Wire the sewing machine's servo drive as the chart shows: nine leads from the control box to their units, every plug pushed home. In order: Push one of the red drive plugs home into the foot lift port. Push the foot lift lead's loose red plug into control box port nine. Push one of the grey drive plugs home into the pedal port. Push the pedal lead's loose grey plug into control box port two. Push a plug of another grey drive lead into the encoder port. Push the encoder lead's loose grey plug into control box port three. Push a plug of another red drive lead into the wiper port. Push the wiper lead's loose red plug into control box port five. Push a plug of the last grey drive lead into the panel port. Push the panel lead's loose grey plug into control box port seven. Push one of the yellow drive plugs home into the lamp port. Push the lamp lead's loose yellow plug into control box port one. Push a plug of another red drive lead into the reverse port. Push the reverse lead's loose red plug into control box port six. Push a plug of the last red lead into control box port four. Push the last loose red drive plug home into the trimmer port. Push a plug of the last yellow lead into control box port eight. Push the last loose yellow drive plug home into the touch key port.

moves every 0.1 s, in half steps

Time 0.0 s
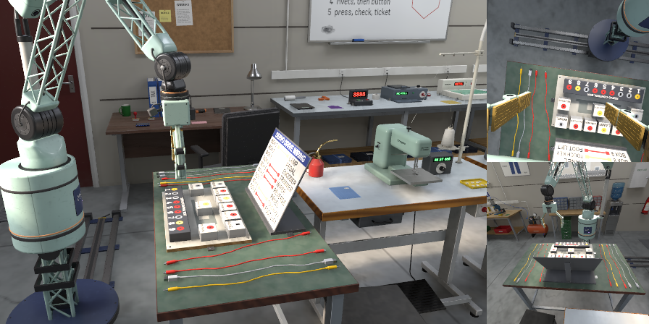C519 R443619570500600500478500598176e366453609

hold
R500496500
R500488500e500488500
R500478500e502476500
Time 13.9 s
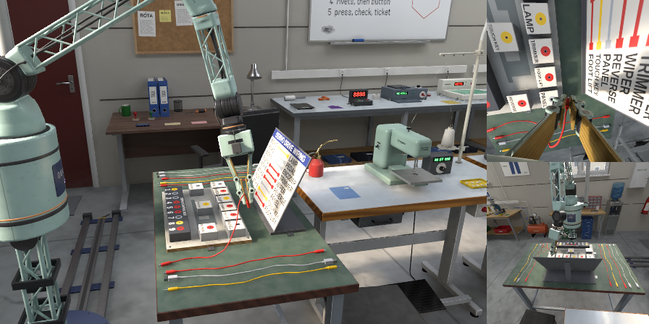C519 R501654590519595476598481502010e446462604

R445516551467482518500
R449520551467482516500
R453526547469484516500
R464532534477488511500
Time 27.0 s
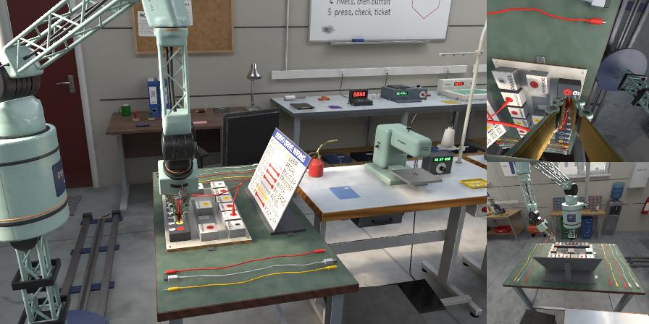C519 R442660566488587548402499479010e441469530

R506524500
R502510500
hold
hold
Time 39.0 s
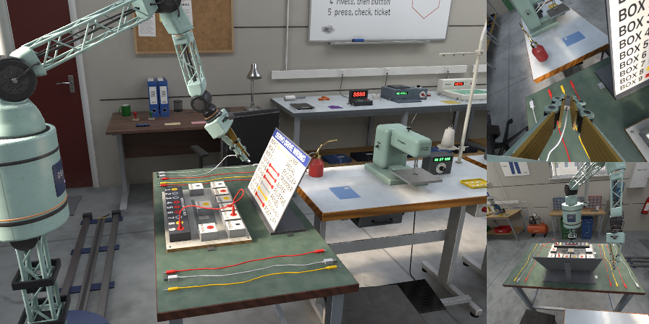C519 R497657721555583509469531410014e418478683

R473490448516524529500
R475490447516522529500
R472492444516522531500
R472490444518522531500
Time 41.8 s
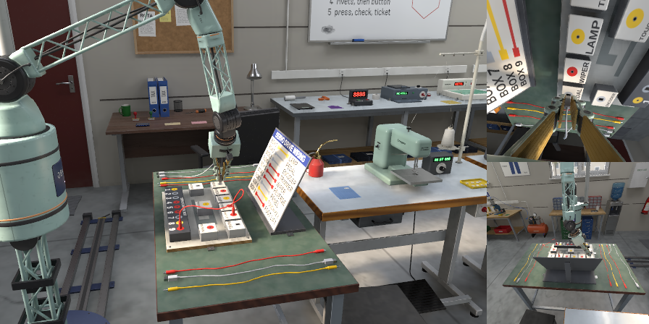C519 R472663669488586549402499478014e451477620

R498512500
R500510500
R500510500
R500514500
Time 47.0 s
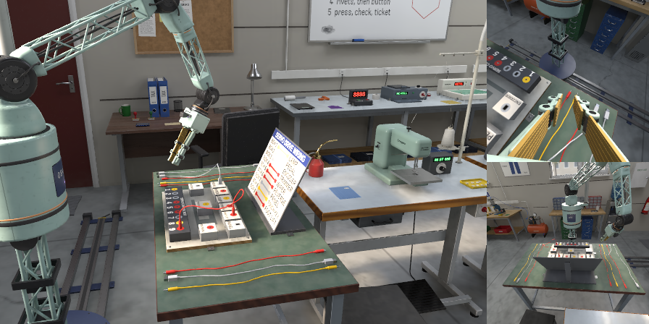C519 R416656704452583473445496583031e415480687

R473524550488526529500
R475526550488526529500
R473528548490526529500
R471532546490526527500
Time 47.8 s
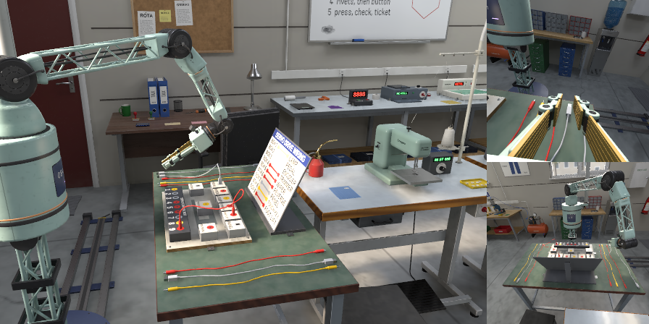C519 R403670725417553481478500598031e424524695

R479548511497514512500
R488534503500508506500
R498520496
hold
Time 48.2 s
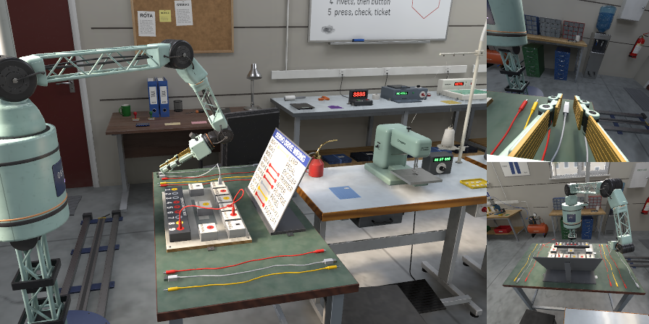C519 R400676726414549484482500598031e426535695

hold
R502500500
hold
hold
R500510500500500500492
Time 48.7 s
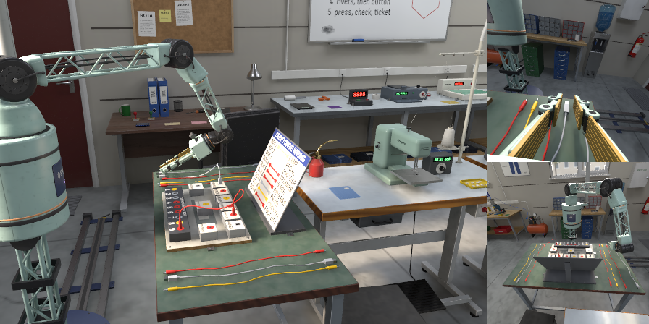C519 R401676726415550485483500598031e426535695

R500520500
R500528500
R500528500
R498522500
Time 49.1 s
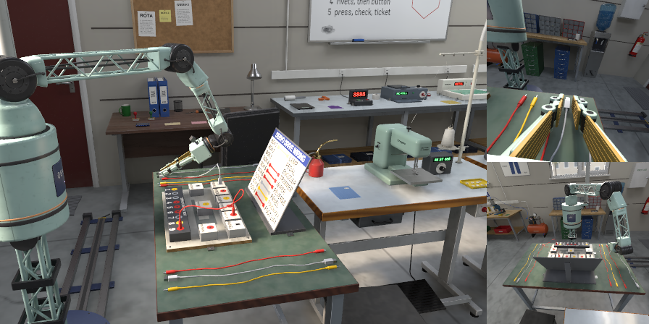C519 R401681726414549485482500598023e426540695

R500512500
R500502500
hold
R500502500500500498490
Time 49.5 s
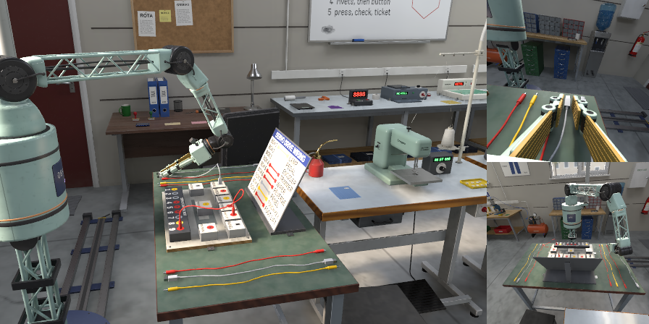C519 R401682726414549485483500598023e426541695

R500502500500500498490
R500502500500500498490
R500502500500500500484
hold
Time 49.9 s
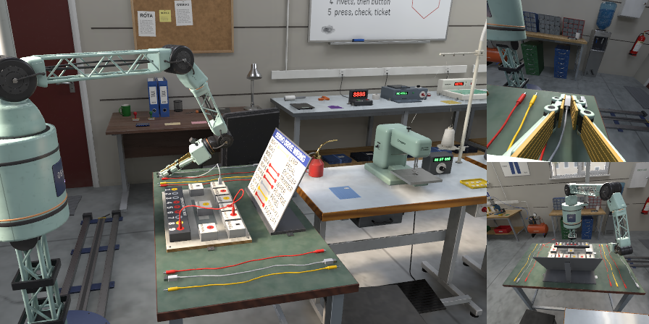C519 R401682726415550485483500598014e426541695

hold
hold
hold
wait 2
R500492498
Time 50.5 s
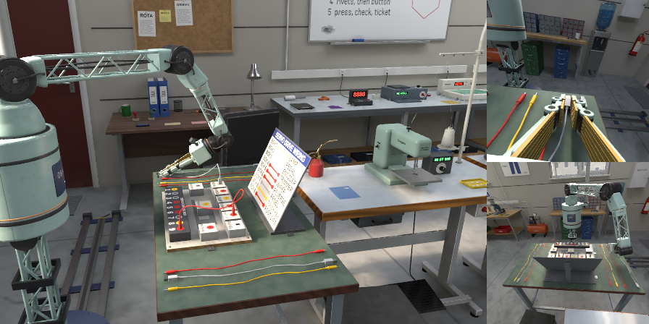C519 R401682726415550485483500598014e426541695

R502480496502498498500
R505458486505490492500
R508444471509482485500
R510448461513476479500
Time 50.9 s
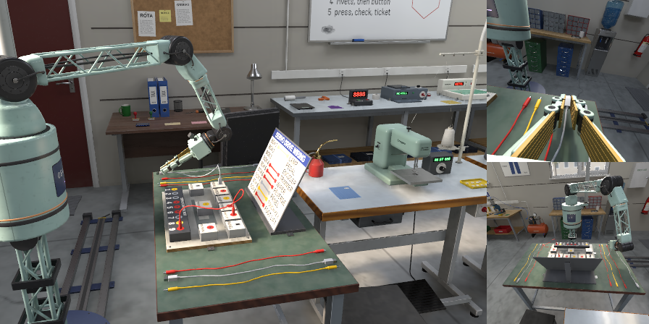C519 R401675723418555483477496597014e425528695

R511460455515472477500
R513468451513468477500
R513472451513468477500
R511476451514470475500
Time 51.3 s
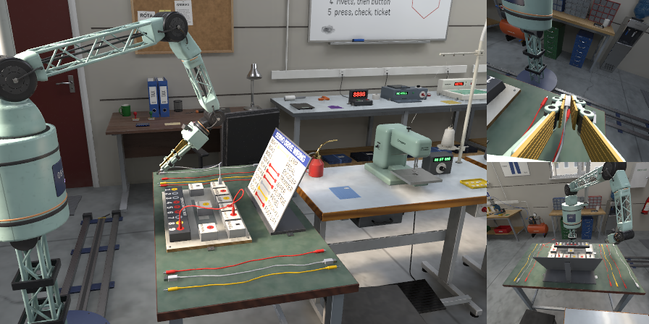C519 R404667713432569476458490590014e420505694

R511478449514470475500
R511478447514470475500
R511482449514470475500
R511484449515470477500
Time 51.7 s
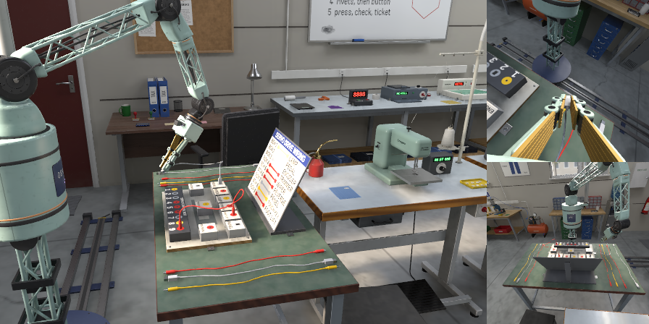C519 R406664703448581474441488580014e414485691

R511484447513470477500
R511484445513470477500
R511484445515470477500
R513486445517470477500
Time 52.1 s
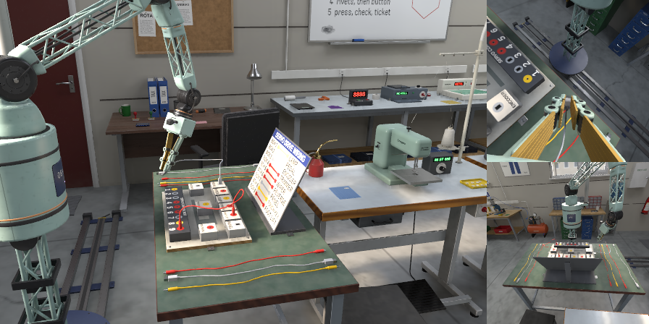C519 R408660690470592476422491562014e409469686

R513486445517472477500
R513486445517472479500
R515486445519472481500
R517488445519472485500
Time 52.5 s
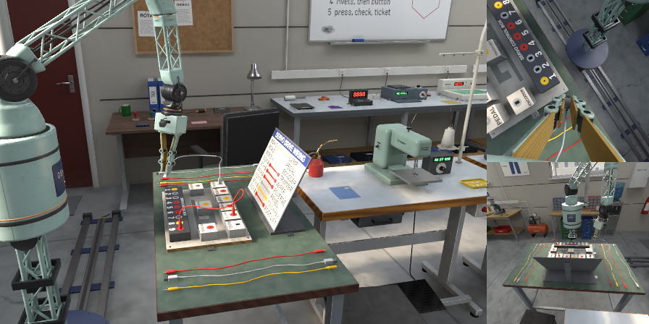C519 R411658679489598487410496544014e408458678

R519488445521472487500
R519488447521474489500
R519488451523476491500
R521490451524476495500
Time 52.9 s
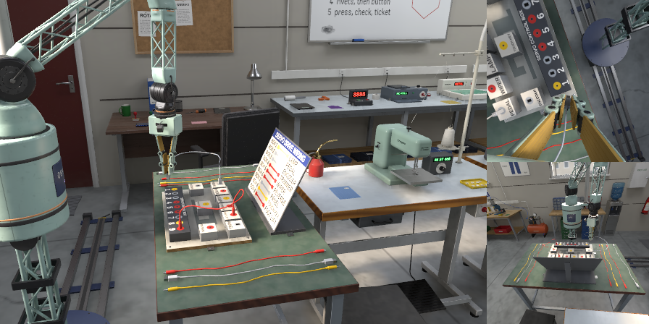C519 R415655669498600500404498526014e415452664

R519494451526474496500
R519496451528474498500
R519496453528476500500
R519500453528476502500
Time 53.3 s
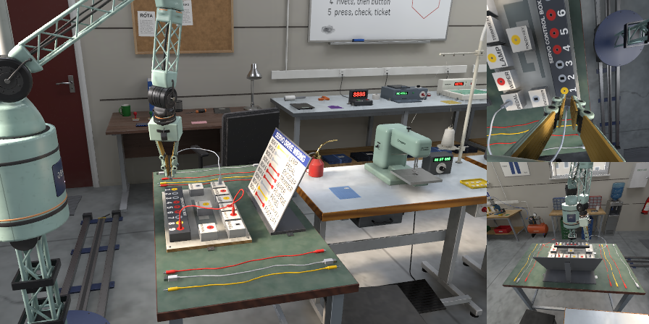C519 R419654658499598519400498507014e428453643

R521504455528476502500
R523508454530476500500
R521516455530476500500
R518526461526482500500
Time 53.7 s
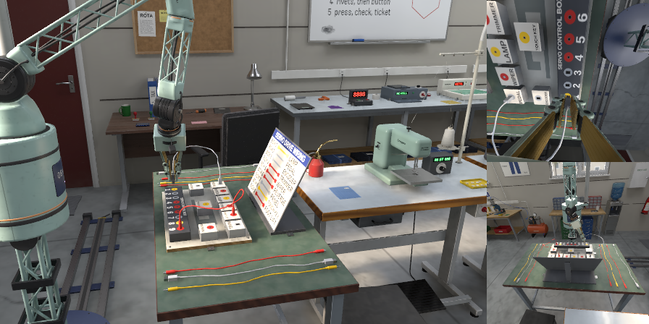C519 R424655648493591541401499485014e443461616

R510536471518486501500
R507534486510492499500
R504524494
R500512498
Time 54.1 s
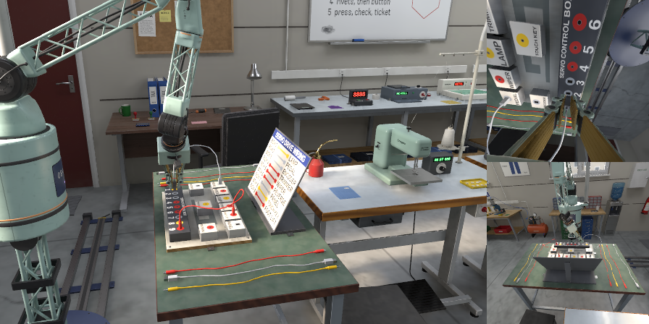C519 R425662643489586549402500479014e451472604

hold
R500502502
R502500500500498500500
R502500500
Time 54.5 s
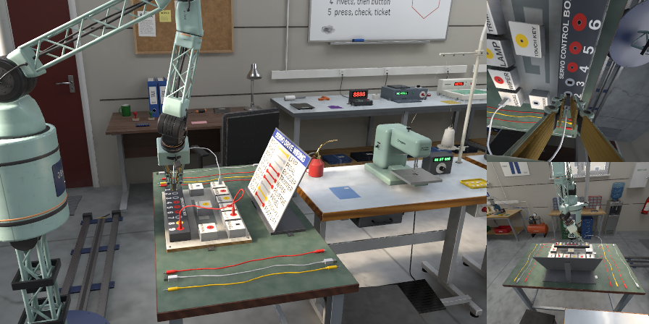C519 R425662644489587548402500479014e451472605

hold
hold
R500506502
R500512502502500500500
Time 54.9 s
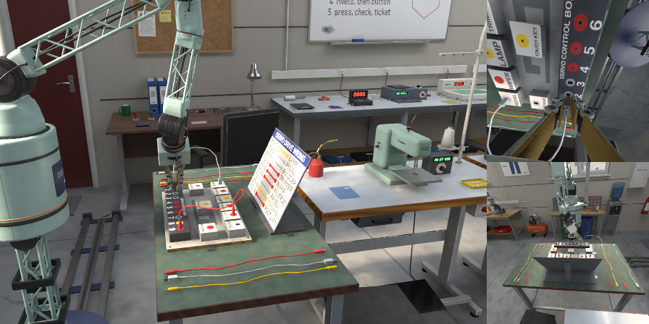C519 R425663644489587548402500478014e451473605

R500514502
R500510500
R500510500
R500514500
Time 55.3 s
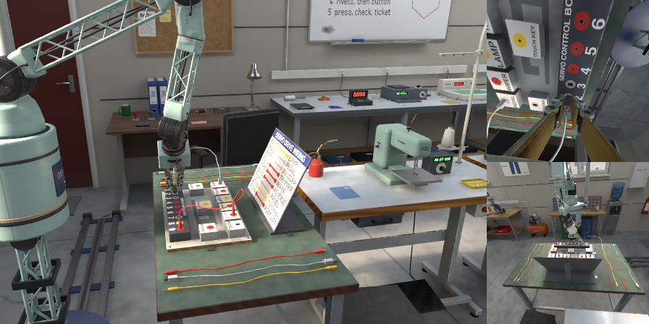C519 R425665644489586549402500478014e453476605

R500516500
R500516500
R500518500
R500522500
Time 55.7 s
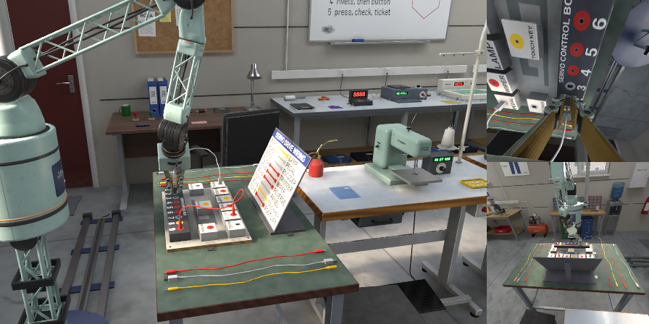C519 R425667644489586550402500478014e454478604

R500518500
hold
R500506500
R500498500
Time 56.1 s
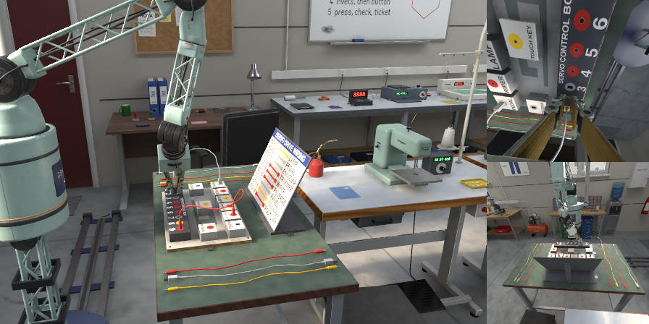C519 R425668644489586550402501478014e455479604

R500496500
hold
hold
R502498500500500500510
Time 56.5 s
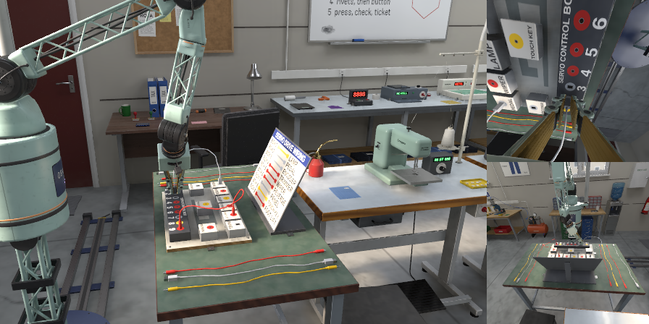C519 R425668644489586549402500478014e454478605

R500496500500500500509
hold
R500498498
hold
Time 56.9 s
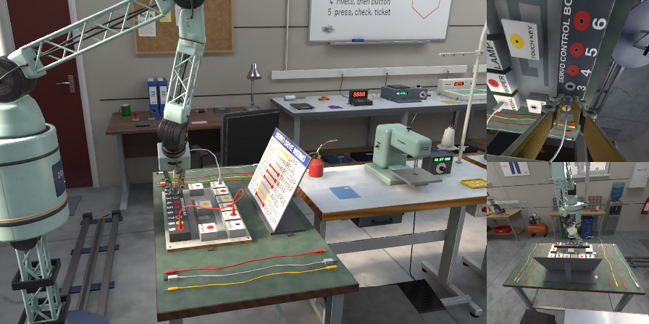C519 R425667644489586549402500478023e454478605

hold
R502494496
R503482490
R505458476
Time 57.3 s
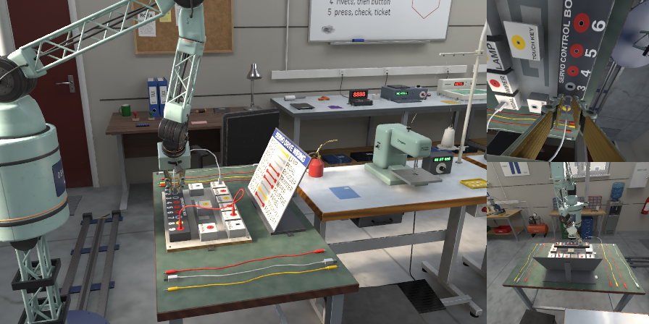C519 R426666643489586549402500478023e453476604

R508432461
R511416455498494496508
R516416459491486491500
R523428481485478487500
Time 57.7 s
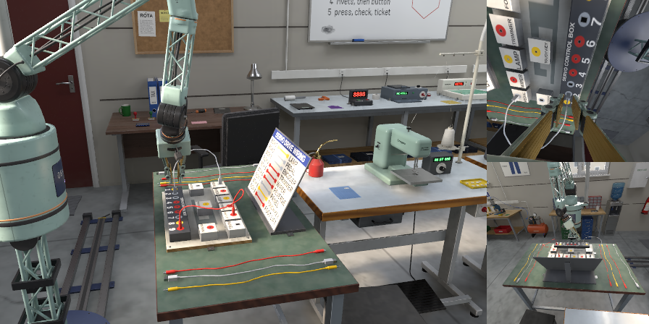C519 R428651635490587548403503475023e444457595

R533444508481474483500
R546458535479472481500
R554464557479472479500
R561468574481472477500
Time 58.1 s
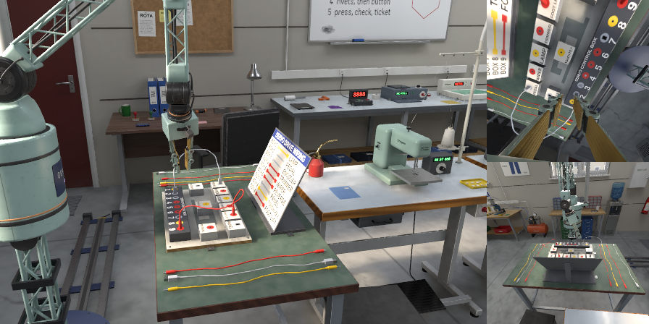C519 R435640638494594535410511457031e430442610

R563472584480474475500
R566474590482474475500
R566478592482476475500
R566482596482476475500
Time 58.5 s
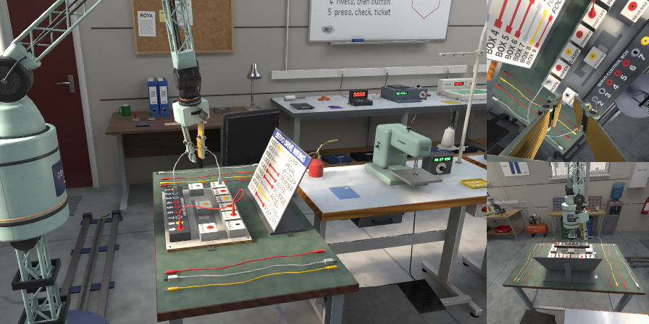C519 R450634658506598520425518436031e420437630

R566484598482476473500
R568484600484476473500
R568486602484476473500
R571490604484476473500
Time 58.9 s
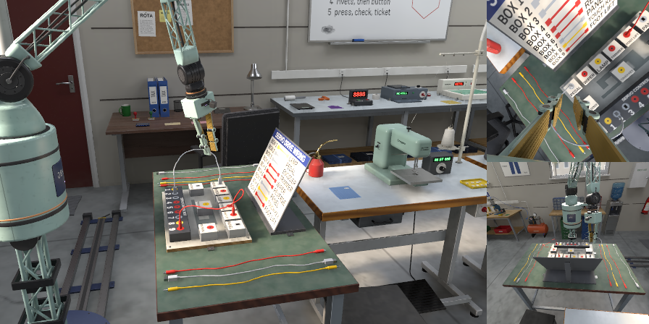C519 R463633677521597510442521421031e413439649

R569494606486478471500
R569502608486478469500
R565508610486476469500
R559518607486476469500
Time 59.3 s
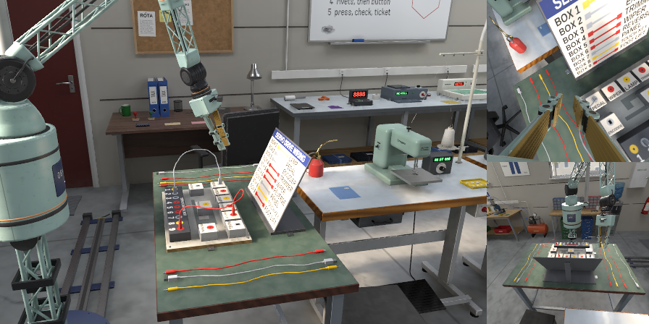C519 R474634696535593505458521412031e408448666

R554524603488476469500
R552532601490476467500
R550540601490476467500
R548544597490478467500
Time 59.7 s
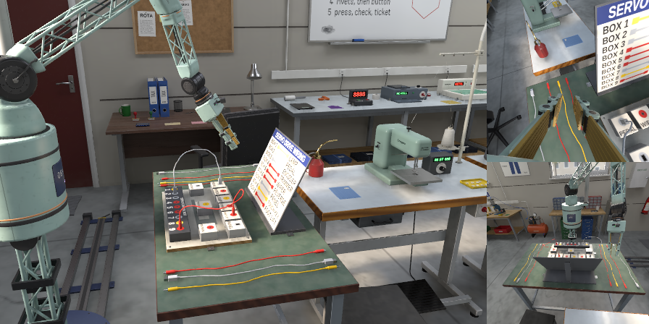C519 R487641720555584504480517403031e407463683

R544546595492478466500
R544550593492476466500
R544554591492476468500
R544558589492476468500
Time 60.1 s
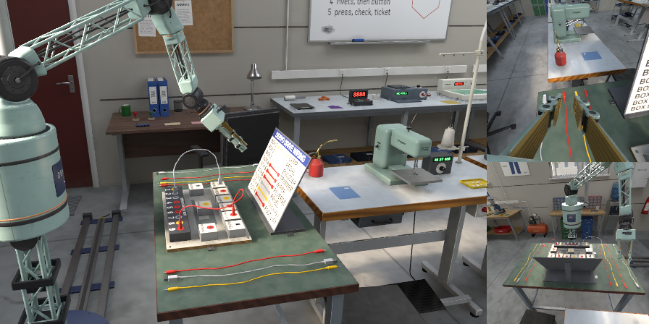C519 R497652740570571507499511401031e406484698

R543562586494476468500
R543566582494476468500
R543570578494476470500
R536568564496480474500
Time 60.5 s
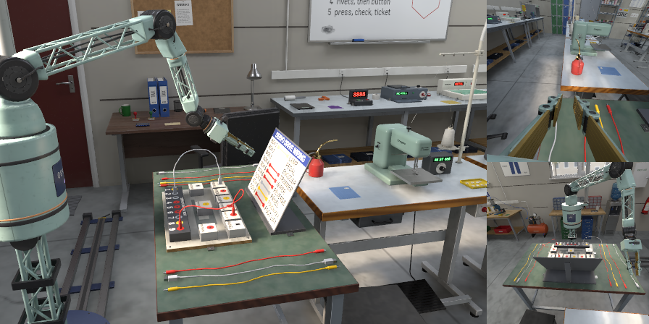C519 R506665758581557514516502401031e407509707

R529564540499486482500
R517548521501490490500
R510530507
R504518500502496498500
